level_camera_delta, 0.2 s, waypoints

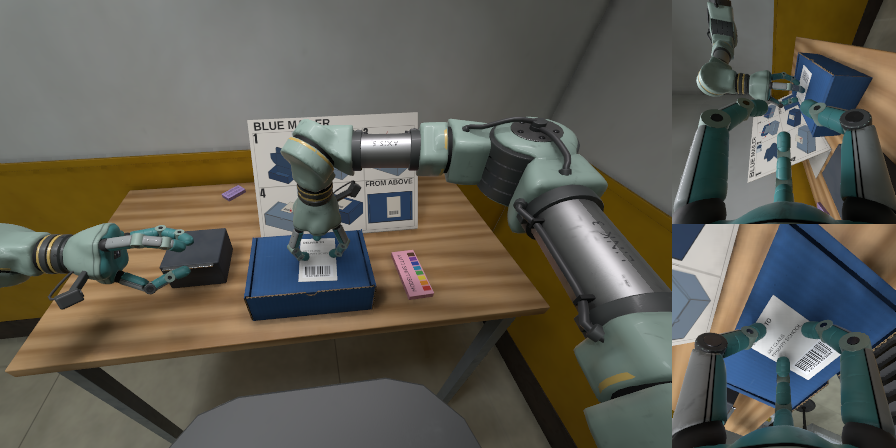R -36 443 419, -1 99 11, 13 11 -98, 47, tips 0 -32 147, 28 15 146, -28 15 146. L -257 356 324, 97 17 17, -4 81 -59, 44, tips 0 30 147, 26 -15 146, -26 -15 146. Base. Camera 1322, 0 67 74, 100 0 0

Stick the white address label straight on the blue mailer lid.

R504494477500500500501t500500500i500502501m500502500 L498499501500501500499t500500500i500500500m500500500 B500500500
